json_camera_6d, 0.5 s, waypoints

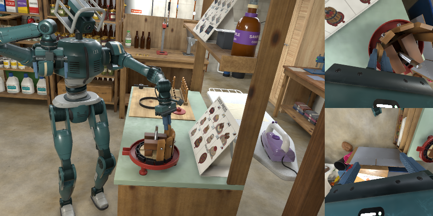R -495 -147 1171, -10 91 41, 94 -5 34, 110. L 26 96 1318, 9 96 26, -67 25 -70, 11. Base. Camera 798, 9 -91 -41
{"right": {"position": [-0.495, -0.147, 1.171], "rotation": [-0.326, -0.415, 0.849, 0.941, -0.051, 0.336], "gripper": 0.110}, "left": {"position": [0.026, 0.096, 1.318], "rotation": [0.737, 0.111, -0.667, -0.670, 0.254, -0.698], "gripper": 0.011}, "base": [0.000, 0.000, 0.000]}

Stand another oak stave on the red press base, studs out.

{"right": {"position": [-0.495, -0.147, 1.171], "rotation": [-0.326, -0.415, 0.849, 0.941, -0.051, 0.336], "gripper": 0.110}, "left": {"position": [0.025, 0.103, 1.321], "rotation": [0.737, 0.110, -0.667, -0.670, 0.253, -0.698], "gripper": 0.000}, "base": [0.000, 0.000, 0.000]}
